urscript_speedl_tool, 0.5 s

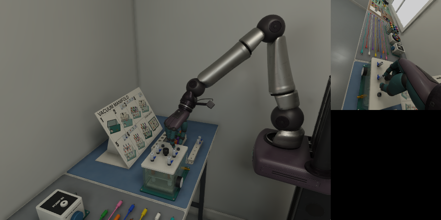R 41 461 746, -1 100 -1, -75 -1 -66, 11, tips 15 28 125, 15 66 126, 6 44 73, -10 41 63, -22 40 57. Base. Camera 643, 0 39 92, 100 1 0

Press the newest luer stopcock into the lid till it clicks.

speedl(in_tool([-0.001, -0.002, 0.003, 0.01, 0.00, 0.00]), a=5)
rq_move(225)
set_thumb([0.000, 0.000, 0.000])
set_index([0.000, 0.000, 0.000])
set_middle([0.000, 0.000, 0.004])
set_ring([0.000, 0.000, 0.002])
set_little([-0.001, 0.000, 0.003])
set_base([0.000, 0.000, 0.000])
